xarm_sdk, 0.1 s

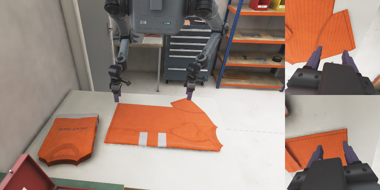R 171 -240 102, 0 0 -100, -100 -4 0, 59. L 78 249 101, 0 0 -100, -100 -3 0, 60. Base. Camera 1178 82 869, -80 -12 -58, -14 99 0
right.set_servo_cartesian([170.9, -239.8, 101.6, -180.0, 0.0, -88.0])
right.set_gripper_position(533)
left.set_servo_cartesian([78.2, 248.5, 100.8, -179.9, -0.3, -88.0])
left.set_gripper_position(544)
base.move(0.0, 0.0, 0.0)

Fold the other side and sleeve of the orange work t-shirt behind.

right.set_servo_cartesian([164.2, -240.3, 90.6, -180.0, 0.0, -88.0])
right.set_gripper_position(461)
left.set_servo_cartesian([65.7, 248.0, 89.8, -179.9, -0.3, -88.0])
left.set_gripper_position(462)
base.move(-0.2, 0.0, 0.0)
